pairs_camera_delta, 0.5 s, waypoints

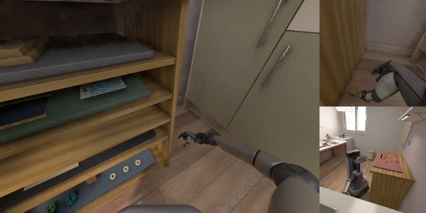R 138 225 717, -63 69 37, -24 -62 75, 33, tips 13 8 105, 13 70 105, 5 37 63, -8 34 55. Base. Head 0 40. Camera 788, 0 -76 -64

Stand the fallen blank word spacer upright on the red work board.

position x=-31 y=+67 z=+63 rotation rx=+0.1 ry=+0.2 rz=+0.0 grip=+1 thumb thumb_x=+0 thumb_y=+0 thumb_z=+0 index index_x=+0 index_y=+0 index_z=+0 middle middle_x=+0 middle_y=-1 middle_z=-1 ring ring_x=+0 ring_y=+0 ring_z=+0 | head pan=+0.1 tilt=+0.0
